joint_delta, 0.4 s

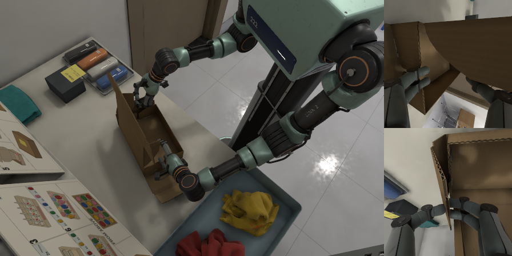R joints -16 -4 107 -6 -61 -93, 440 -226 127, 50 -3 -87, -3 100 -5, 0, tips 0 -12 129, 12 4 130, -12 6 131. L joints 7 -4 63 61 -76 74, 434 0 108, 5 -88 -47, 2 -47 88, 67, tips 0 43 142, 12 -42 144, -12 -42 144. Torso joints 921. Base. Camera 651 416 1080, -33 -40 -86, -88 45 12

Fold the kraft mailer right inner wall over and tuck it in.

R503497496499499498499t500505497i500498499m500490492 L507502480508504487512t500499500i500483500m500492500 B500500500
